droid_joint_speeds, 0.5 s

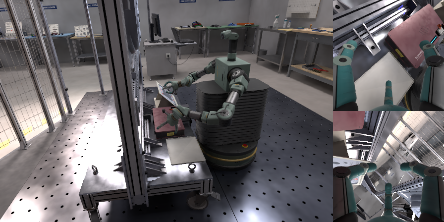R joints 40 50 -59 134 34 -128 116, 526 -320 634, 84 -41 -35, 39 1 92, 59, tips 0 -38 139, 32 19 140, -33 19 140. L joints 51 50 -55 91 108 -67 128, 570 213 539, 30 -60 -74, -21 -80 56, 142, tips 0 82 146, 71 -41 147, -71 -40 147. Torso joints 34. Base. Camera 699 1516 1306, -9 -89 -44, -99 12 -4

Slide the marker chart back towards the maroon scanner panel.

done
